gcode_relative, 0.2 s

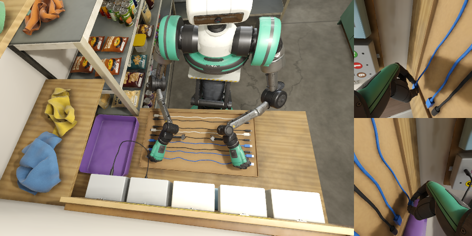R 527 -271 39, 13 -70 -70, 98 19 0, 1, tips 15 36 124, 15 60 125, 6 44 68, -10 40 60, -21 40 54. L 478 222 46, -2 70 -71, -100 -3 -1, 2, tips 15 -34 124, 16 -59 125, 6 -44 69, -10 -40 61, -21 -40 55. Base. Camera 699 50 1034, -38 -21 -90, -20 97 -14

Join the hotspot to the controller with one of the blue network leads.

T1 G91 G1 X-1.2 Y21.4 Z16.1 A-0.6 B-0.1 C7.2 S0.0
T1 M100 (middle) 0.0 0.1 -1.7
T1 M100 (ring) 0.1 0.8 -2.5
T1 M100 (little) -0.5 1.1 -1.2
T2 G91 G1 X3.9 Y-8.4 Z32.8 A0.0 B0.0 C-7.3 S0.0
T2 M100 (thumb) 0.0 2.2 0.1
T2 M100 (index) 0.0 -1.9 1.1
T2 M100 (middle) 0.0 -0.1 -1.0
T2 M100 (little) -0.5 0.2 -1.5
